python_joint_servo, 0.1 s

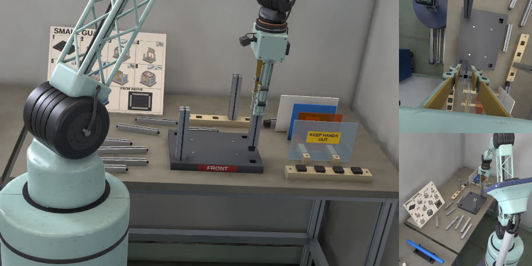R joints 51 28 113 2 38 -142, 465 -519 210, 2 1 -100, 100 0 2, 29. Torso joints 161. Base. Camera -1125 -141 888, 89 -12 -44, -8 -99 9
arm.servo_j([0.882, 0.494, 1.977, 0.028, 0.665, -2.477])
arm.gripper.move(0.029)
torso.move(0.161)
base.move(0.000, 0.000, 0.000)

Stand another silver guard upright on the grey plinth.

arm.servo_j([0.901, 0.504, 1.997, 0.001, 0.645, -2.475])
arm.gripper.move(0.000)
